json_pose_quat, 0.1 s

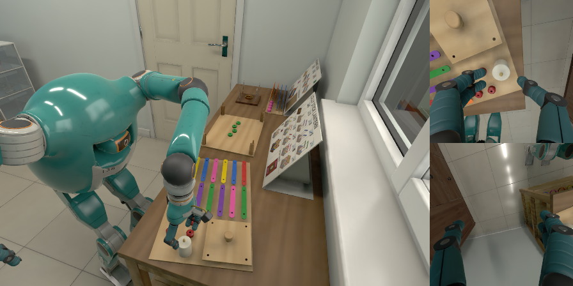R 365 -471 251, 0 0 -100, 0 100 0, 126, tips 0 -75 146, 12 74 147, -12 74 147. L 537 -119 96, 0 0 -100, 0 -100 0, 54, tips 0 36 145, 12 -35 146, -12 -35 146. Base. Camera 789 -412 666, -40 72 -57, 86 51 3
{"right": {"position": [0.365, -0.471, 0.251], "rotation": [0.000, -0.001, -1.000, 0.000], "gripper": 0.126, "thumb": [0.000, -0.075, 0.146], "index": [0.012, 0.074, 0.147], "middle": [-0.012, 0.074, 0.147]}, "left": {"position": [0.537, -0.119, 0.096], "rotation": [0.000, 1.000, 0.001, 0.000], "gripper": 0.054, "thumb": [0.000, 0.036, 0.145], "index": [0.012, -0.035, 0.146], "middle": [-0.012, -0.035, 0.146]}, "base": [0.000, 0.000, 0.000]}

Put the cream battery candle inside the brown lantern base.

{"left": {"position": [0.535, -0.119, 0.088], "gripper": 0.051, "thumb": [0.000, 0.033, 0.146], "index": [0.012, -0.033, 0.146], "middle": [-0.012, -0.033, 0.146]}}
